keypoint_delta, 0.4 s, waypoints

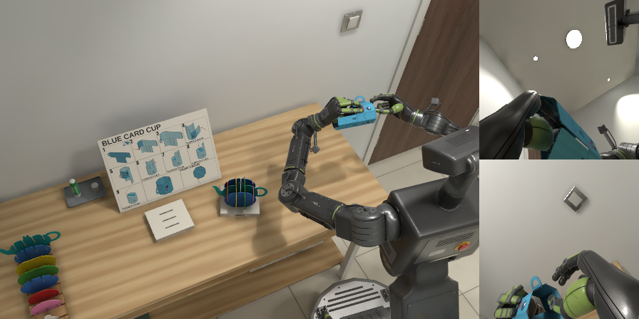R 536 1297 1284, -99 1 -15, -15 -1 99, 23, tips 15 28 124, 24 66 126, 7 66 125, -10 40 66, -21 39 60. L 464 1267 1233, 99 -11 13, 9 98 17, 0, tips 15 -42 124, 24 -51 126, 5 -52 125, -10 -43 56, -22 -42 51. Base. Camera 1643, 3 79 62, 100 -3 0

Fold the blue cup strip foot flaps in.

R503501487500503500503464491t500501500i500499500m500500500r500500500l500500500 L500510497500490504496490516t505466481i494519491m500516490r500500500l500500500 B500500500
